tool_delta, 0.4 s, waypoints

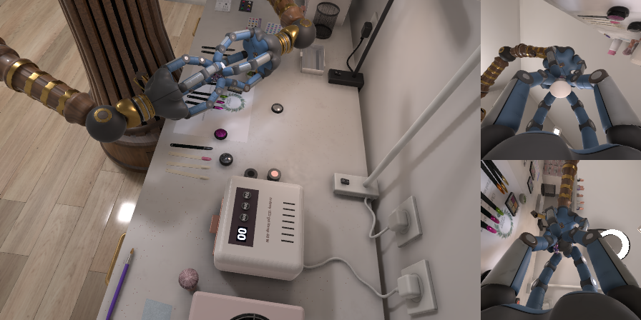R -34 538 600, 79 0 61, 39 -77 -50, 30, tips 0 -24 180, 26 -9 180, 14 26 180, -22 12 179. L -9 535 619, -79 0 -61, 33 85 -42, 37, tips 0 28 178, 29 -1 178, -1 -29 178, -28 0 178. Camera 1442, 6 84 54, 100 -7 0

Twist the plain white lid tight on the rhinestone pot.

R501501499500500498485t500520489i473509486m486472486r522488488 L500501499500500498485t499484491i479513488m507522488r522491487
